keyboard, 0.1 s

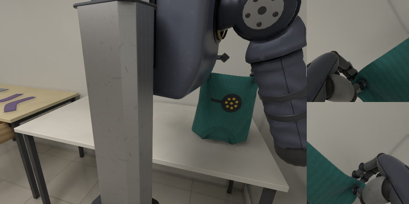R 467 163 770, 10 87 49, 18 -50 85, 2, tips 14 43 122, 27 58 126, 4 61 127, -13 52 122, -28 53 110. L 264 163 829, 24 87 43, -41 49 -76, 0, tips 20 -46 121, 15 -62 126, 3 -58 125, -13 -52 122, -27 -55 109. Base. Camera 539, 0 34 94, 100 -1 0

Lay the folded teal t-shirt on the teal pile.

R> f3 x2 L> f4
